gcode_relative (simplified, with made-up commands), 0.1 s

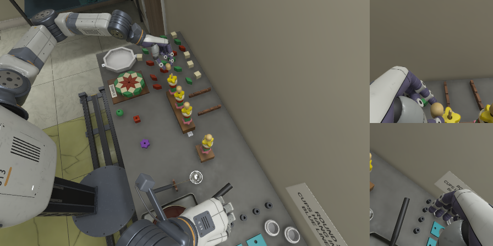R 575 -199 278, 0 0 -100, 98 20 0, 70, tips 15 5 124, 21 89 126, 4 90 126, -12 90 121, -28 92 108. L 561 369 211, 25 -48 -84, -89 -45 -1, 11, tips 15 -25 124, 16 -59 126, 6 -44 72, -10 -41 64, -21 -39 58. Camera 536 -194 773, 7 44 -89, 98 -18 -1

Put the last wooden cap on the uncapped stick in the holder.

T1 G91 G1 X0.0 Y0.0 Z0.0 A0.0 B0.0 C0.0 S70.0
T2 G91 G1 X3.0 Y-6.5 Z-1.3 A-0.2 B0.4 C0.0 S0.0
